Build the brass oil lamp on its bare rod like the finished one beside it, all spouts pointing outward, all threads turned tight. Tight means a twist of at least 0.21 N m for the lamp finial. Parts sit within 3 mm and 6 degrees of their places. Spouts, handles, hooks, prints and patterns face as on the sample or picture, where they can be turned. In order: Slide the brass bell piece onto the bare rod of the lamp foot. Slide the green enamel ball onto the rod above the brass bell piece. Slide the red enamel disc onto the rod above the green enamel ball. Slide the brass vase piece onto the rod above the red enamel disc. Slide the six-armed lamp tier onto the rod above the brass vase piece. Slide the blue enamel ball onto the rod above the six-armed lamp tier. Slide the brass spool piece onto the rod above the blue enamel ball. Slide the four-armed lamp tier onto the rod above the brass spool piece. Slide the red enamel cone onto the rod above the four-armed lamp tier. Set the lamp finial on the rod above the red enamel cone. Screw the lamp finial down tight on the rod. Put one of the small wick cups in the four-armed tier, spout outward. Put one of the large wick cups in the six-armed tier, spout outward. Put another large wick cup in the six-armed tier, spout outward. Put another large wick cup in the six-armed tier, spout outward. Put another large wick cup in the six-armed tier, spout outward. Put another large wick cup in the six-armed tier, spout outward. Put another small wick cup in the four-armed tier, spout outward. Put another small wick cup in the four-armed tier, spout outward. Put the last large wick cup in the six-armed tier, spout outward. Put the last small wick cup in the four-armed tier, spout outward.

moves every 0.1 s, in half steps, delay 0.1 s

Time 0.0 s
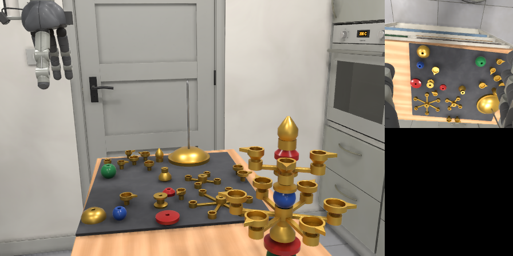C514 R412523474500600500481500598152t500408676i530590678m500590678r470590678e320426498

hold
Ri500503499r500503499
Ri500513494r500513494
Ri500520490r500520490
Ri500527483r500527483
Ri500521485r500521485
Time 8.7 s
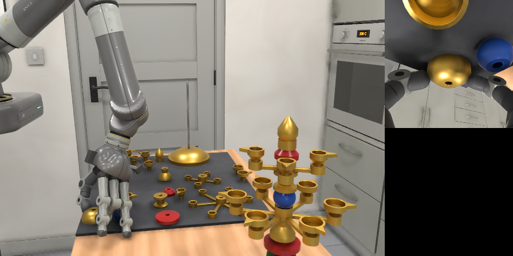C514 R437605449467589470566499425048t500463660i530613666m500534661r470607671e425459507

R497500501
R497498501
hold
R500496500r500498501
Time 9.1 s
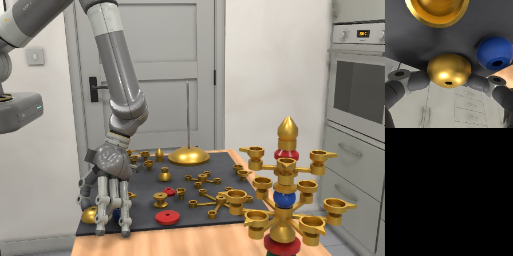C514 R437605449467589470566499425048t500463660i530612668m500534661r470603673e424458507

R500492500
R500488500
R500488500
R501492498500500500500r500498501
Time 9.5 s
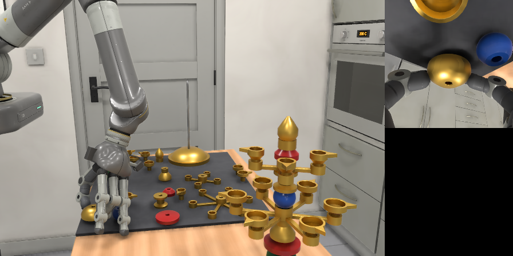C514 R437603449466589470566500425048t500463660i530608670m500534661r470602674e423457507

hold
R500498500
hold
R505488504
R511472510500498500500
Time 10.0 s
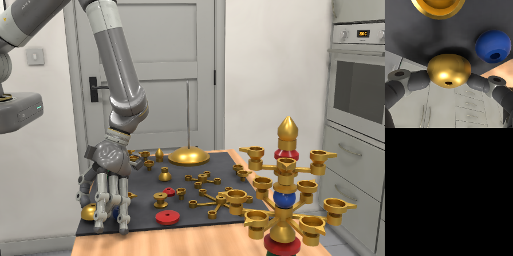C514 R437602449466589470566500425048t500463660i530608670m500534661r470600674e423457507

R518448520500496500500
R528426529500496500500
R536412536500494500500
R538408542500494500500
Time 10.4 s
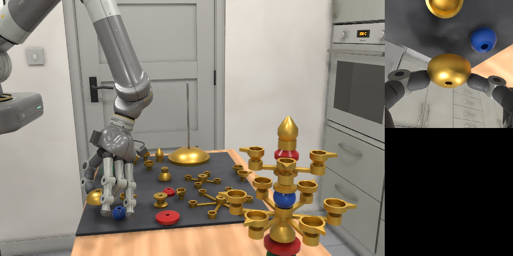C514 R442589454467589469568500427048t500463660i530608670m500534661r470600674e415448512

R539410546499492502500
R539414550499492502500
R541418557499490502500
R542424564500488500500
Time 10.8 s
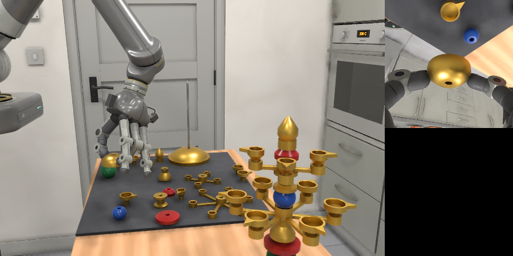C514 R450572463469589467572499431048t500463660i530608670m500534661r470600674e407441517

R541436575500486500500
R541450585501482503500
R541464592501482503500
R542476594500484500500
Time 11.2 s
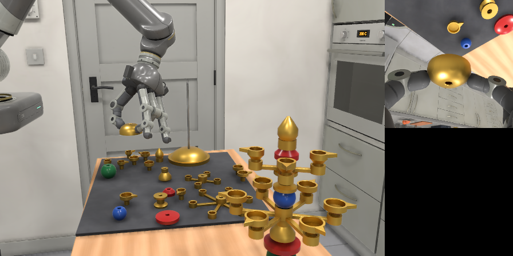C514 R460557482473589463581500441048t500463660i530608670m500534661r470600674e400437524

R542472594500486500500
R543458586500490500500
R544448582500494500500
R543444580
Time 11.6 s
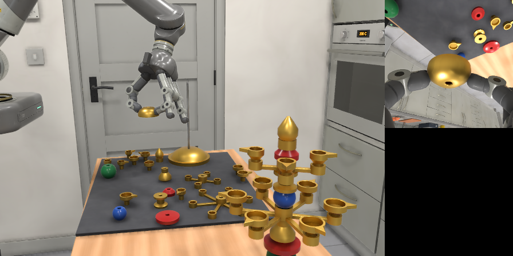C514 R469550500477589461586500448048t500463660i530608670m500534661r470600674e400438529

R543446582500496500500
R541448585500494500500
R539450587500492500500
R541452587502492501500
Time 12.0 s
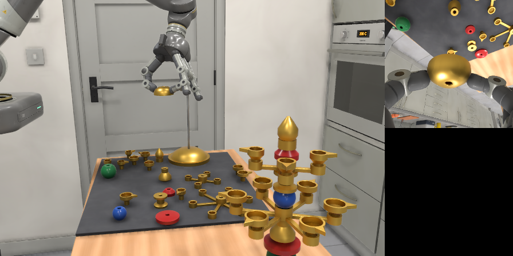C514 R479537521479589460588499452048t500463660i530608670m500534661r470600674e403441537

R540456589502492501500
R539458591500490500500
R539464591500488500500
R537470590500488500500
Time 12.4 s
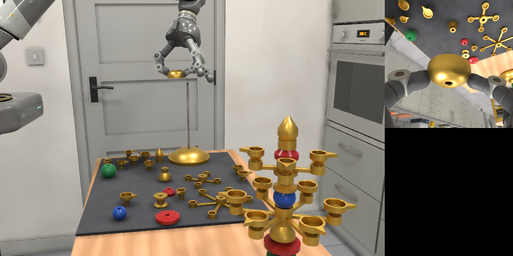C514 R488527541481589459591500458048t500463660i530608670m500534661r470600674e408449545

R531484573500488500500
R520502550500488500500
R510508525500490500500
hold
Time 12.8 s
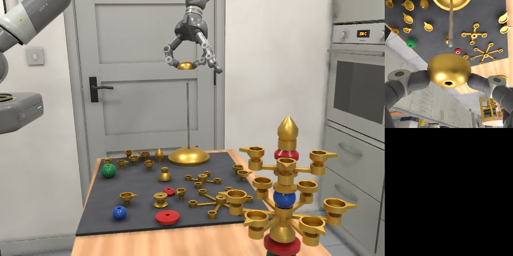C514 R494525555484589457594500466048t500463660i530608670m500534661r470600674e412455550

hold
hold
hold
R500516500
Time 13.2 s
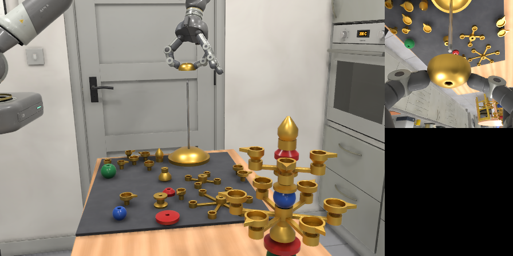C514 R495526555485589457595500468048t500463660i530608670m500534661r470600674e412456550

R501532498
R499538497
R498534499
R498528499
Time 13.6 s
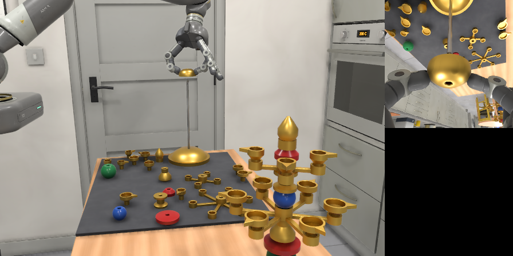C514 R495533555485589457595500468048t500463660i530608670m500534661r470600674e413457551

R500524500
R500532500
R501548498
R500570500497500501500
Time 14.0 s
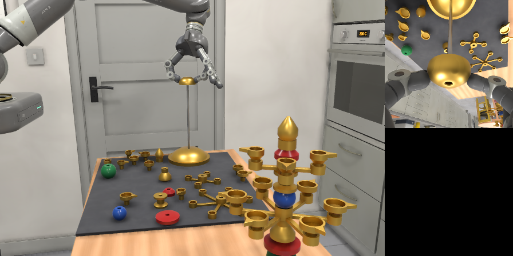C514 R495540555485589457595500468048t500463660i530608670m500534661r470600674e414458551

R500590500495500502500
R502600501496500501500
R500600500
R498600499
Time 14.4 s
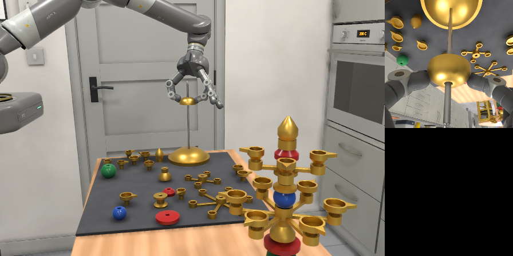C514 R495560555484587454595500468048t500463660i530608670m500534661r470600674e420467554

R500600500
R500600500
R498596499
R500578500
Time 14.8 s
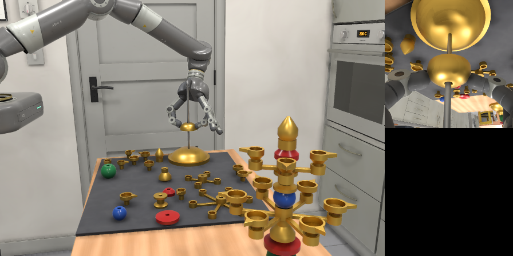C514 R495583555484587454595500468048t500463660i530608670m500534661r470600674e425477557

R500556500
R500534500
R500518500
R500508500
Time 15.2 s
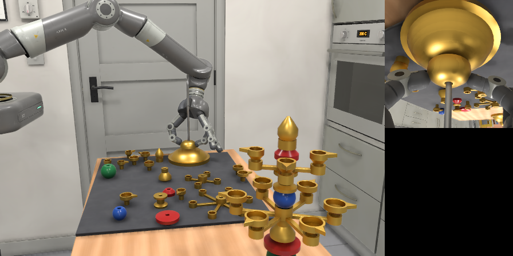C514 R495595555484587454595500468048t500463660i530608670m500534661r470600674e427482558

hold
hold
Rt500512496m500482493r500499500
R500500500t500504499m500494498
Rt500499501m500501501r500501500
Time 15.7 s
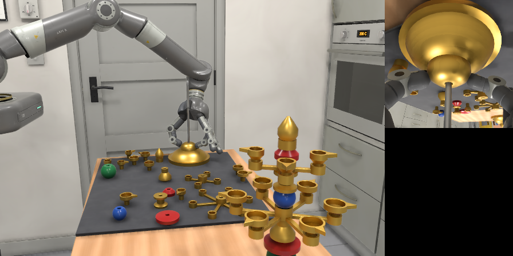C514 R495595555484588455595500468048t500463660i530608670m500534661r470599675e427482557

Rt500498504m500502504r500501500
Rt500498503
hold
Rm500500501
R499498497
R499494497t500500499
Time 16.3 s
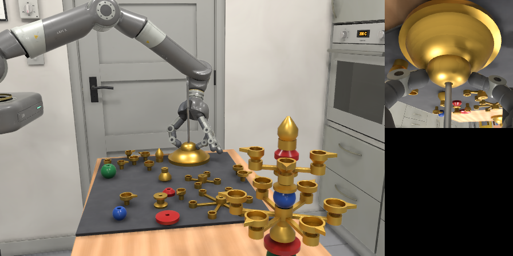C514 R495595555485588455595500468053t500461663i530608670m500537665r470600675e427482558

R500488500t500499500
R500482500i500504497r500506497
R500480500i500508494m500501500r500513492
R500484500i500510492r500512492
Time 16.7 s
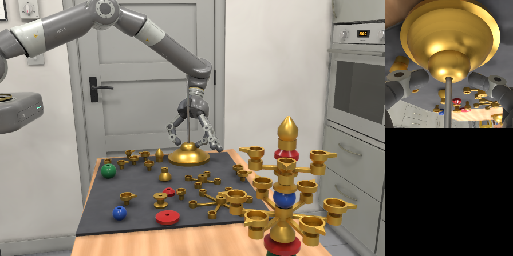C514 R495592555485588455595500468054t500460663i530609670m500537665r470604673e426480557

Ri500508494r500515488
Ri500507495r500514489
R500500500i500513490
Ri500509492r500508493
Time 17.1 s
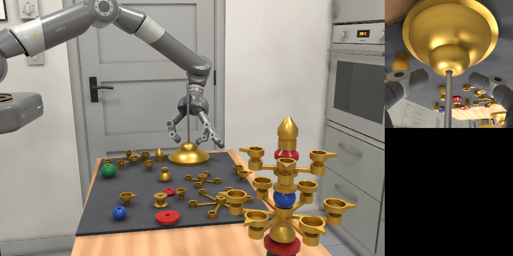C514 R495591555485588455595500468055t500460663i530616664m500538665r470618663e426479557

R500498500r500504496
R502490505i500505496r500503497
R503482510i500503497r500505496
R503480510i500505496
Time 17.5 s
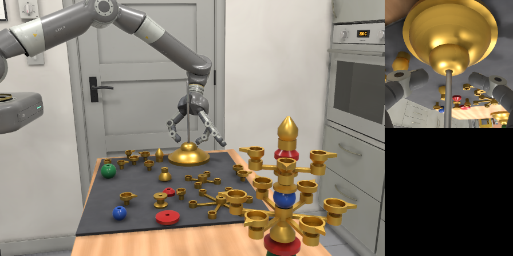C514 R495590556485588455595500468055t500460663i530620661m500538665r470621660e426479557

R504482508i500505496r500503497
R502490505
Ri500502498
hold
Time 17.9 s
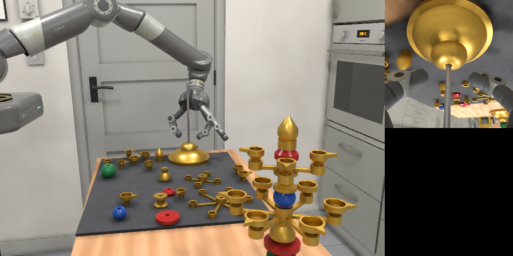C514 R495586557485588455595500468055t500460663i530625657m500538665r470625657e425478558

hold
Rt500498502m500503502
Rt500486510m500514509
Rt500468515m500533514
Rt500460512m500538511
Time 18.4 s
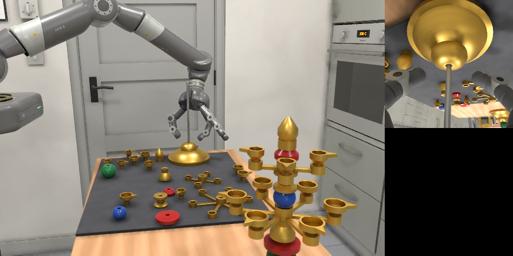C514 R495587557485588454595500468073t500452670i530625657m500548672r470625657e425479558

Rt500465504m500532504
R500498500m500519499
Rm500511498
Rt500494498
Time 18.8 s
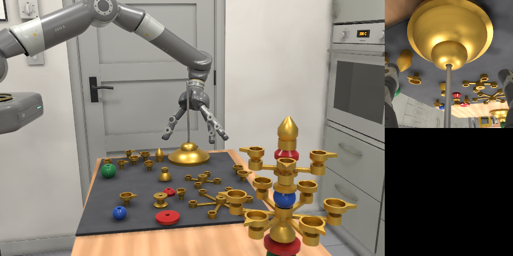C514 R495586557484588455595500468152t500412677i530625657m500588679r470625657e425478558

hold
R498498506500494500500t500505499m500491500
R493492514500486500500t500511499m500488500
R477484523500476500500t500511499m500489499
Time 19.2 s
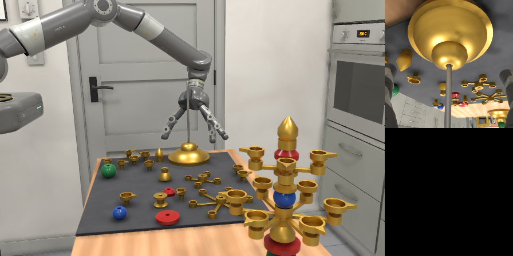C514 R495586559487588454596500473143t500415677i530625657m500582679r470625657e424477558

R454480532500466500500t500509499m500490499
R433482531500464500500t500507500m500489500e449430507
R425486526500468500500t500507500m500488500
R421490518500472500500t500507500m500488500
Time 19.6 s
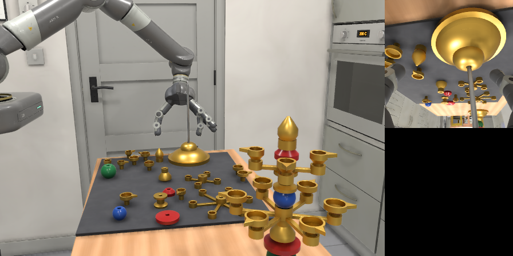C514 R484582565498588452600500495122t500424676i530625657m500570678r470625657e416467560

R421490514500476500500t500507500m500488500
R419492507500480500500t500507500m500488500
R420494498502484501500t500508499m500488500
R425496483501490503500t500509500m500488500
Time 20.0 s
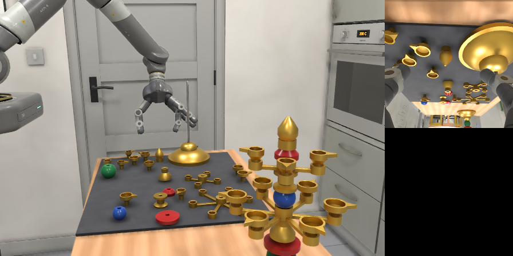C514 R464581567508588453599499515097t500433676i530625657m500553678r470625657e401450559

R432496465t500509500m500488500
R445500448499508502500t500510500m500495500
R460504434502516501500t500510500m500495500
R472508426502522501500t500510500
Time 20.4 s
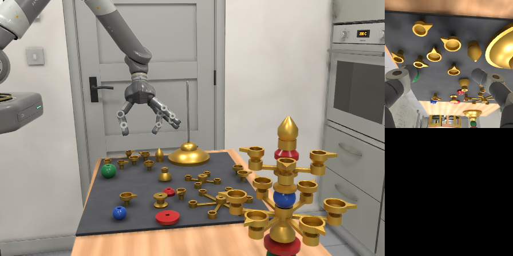C514 R452581556506588454599499511077t500444676i530625657m500544678r470625657e395443554

R476510425499526502500t500510500m500497500
R476514427499526502500t500501500m500499500
R470516430502524501500t500505499i500498502m500489498r500497502
R466518430502524501500t500503500i500500499m500499500r500500501
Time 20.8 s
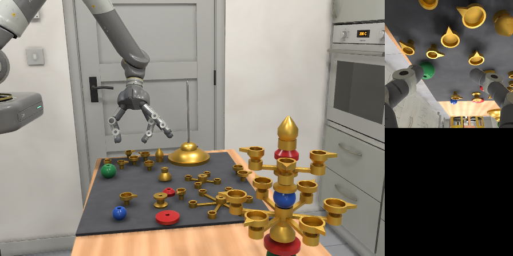C514 R446584540497589454600500492065t500451676i530624657m500539678r470624657e396441549

R461522432500522500500t500505500i500500499
R461528439500522500500t500505500i500501499
R460534441500522500500
R467534450500518500500
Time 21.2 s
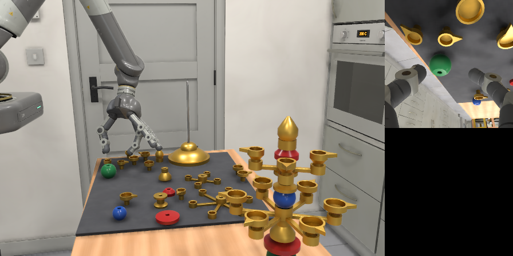C514 R438589528490589456597500477061t500455676i530625656m500540678r470624657e398441546

R480530467500514500500
R491520484500508500500
R496510494
hold
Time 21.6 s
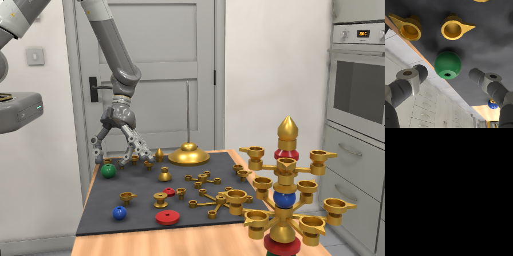C514 R434595521486589456595500468060t500457676i530625657m500540678r470624657e402444545

hold
hold
R496512492
R495526483502502501500t500504500m500496500
R495530483t500505500m500495500
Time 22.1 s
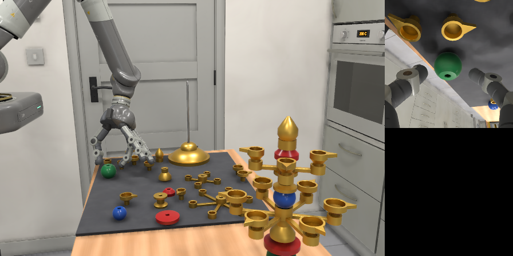C514 R433596521486589456595500469060t500457676i530625657m500540678r470624657e402444545

R497526486500500500500t500505500m500495500
R496514492t500505500m500495500
Rt500505500m500495500
R500500500t500505500m500495500
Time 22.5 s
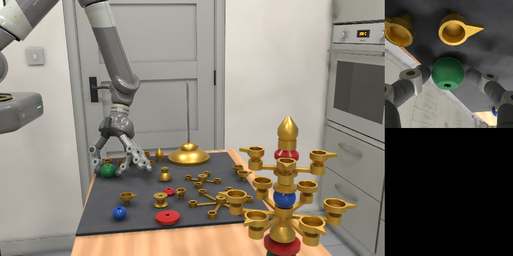C514 R432601518485589457595500468048t500462676i530625657m500534678r470624657e406448546

Rt500501500m500499500
Rt500505499i500498502m500492498r500498502
Rt500511497i500493506m500484495r500494505
R502498501t500515496i500493506m500477493r500493506
R504484508i500492506m500479493r500492506
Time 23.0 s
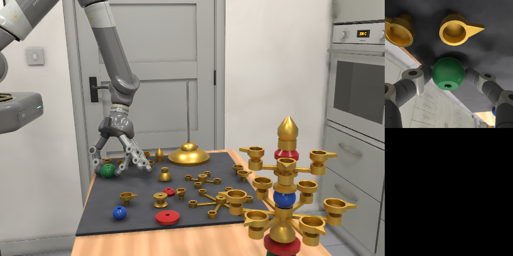C514 R433601518485589457595500468043t500465676i530621660m500531678r470621660e406448546

R507466515t500515496i500492506m500478493r500492506
R514442526500502500500i500492506r500492506
R524422534500504500500i500492505r500492505
R535412538500506500500i500492505r500492505
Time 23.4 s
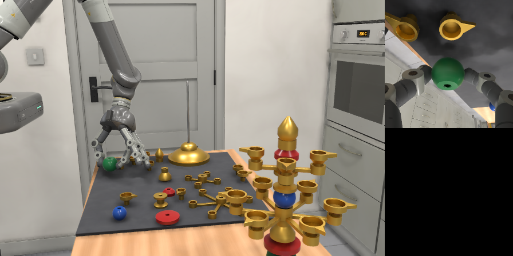C514 R435592522485589457594500467042t500465676i530611668m500530677r470611667e399441543

R544410537500506500500i500492505r500492505
R552412534500506500500i500492505r500492505
R556416533499506502500i500493504r500492504
R559420530
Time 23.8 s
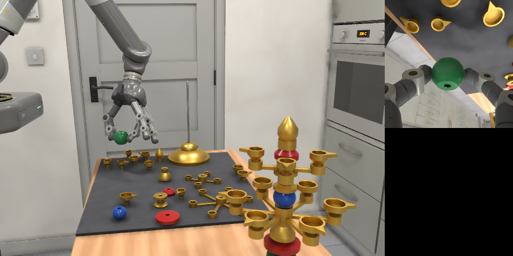C514 R445572530484589458593500463042t500465676i530601674m500530677r470602673e393436540

R564420530500504500500r500495502
R566422530
R567424531
R567426533497496501500
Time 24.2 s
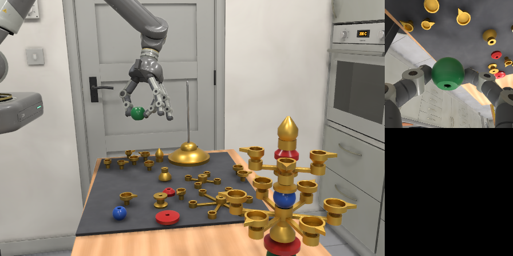C514 R457556536483590459592500461042t500465676i530599675m500530677r470596676e393436540

R568426535497492501500
R564430540500488500500
R562430546500482500500
R563432549500476500500
